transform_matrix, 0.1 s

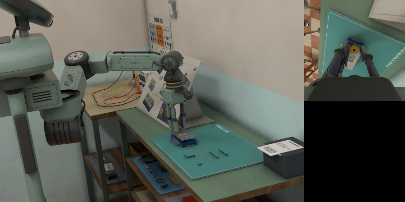R 655 135 58, 0 0 -100, 93 37 0, 32. Camera 111 -1446 638, 26 92 -27, 95 -30 -11
matrix: -0.368 0.930 -0.001 0.655 0.930 0.368 0.001 0.135 0.001 -0.001 -1.000 0.058; gripper: 0.032

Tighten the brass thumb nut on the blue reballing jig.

matrix: -0.365 0.931 -0.001 0.655 0.931 0.365 0.000 0.136 0.001 -0.001 -1.000 0.058; gripper: 0.014
